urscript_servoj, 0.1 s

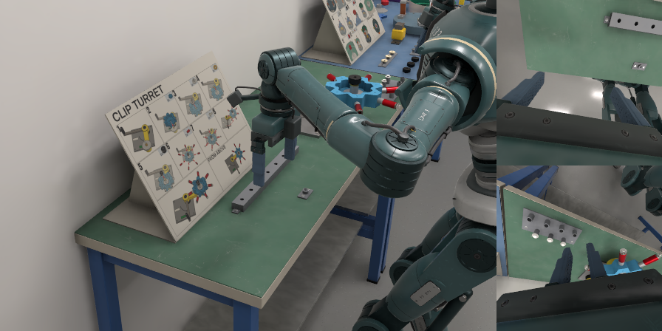R joints 95 114 -90 123 -79 79 144, 294 -449 159, 25 22 -94, -69 72 -2, 25. L joints 109 98 -97 125 -85 101 -152, 301 418 181, 1 0 -100, 0 -100 0, 110. Torso joints 413. Base. Camera -219 1357 798, 46 -74 -50, -85 -53 1
servoj([1.6644, 1.9840, -1.5731, 2.1398, -1.3789, 1.3789, 2.5193]) # right
rq_move(198) # right
servoj([1.9104, 1.7031, -1.6987, 2.1822, -1.4882, 1.7585, -2.6511]) # left
rq_move(0) # left
set_torso([0.413])
set_base([0.000, 0.000, 0.0000])

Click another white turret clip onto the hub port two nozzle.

servoj([1.6585, 1.9816, -1.6209, 2.1527, -1.4380, 1.2633, 2.3552]) # right
set_base([0.000, 0.000, 0.0001])
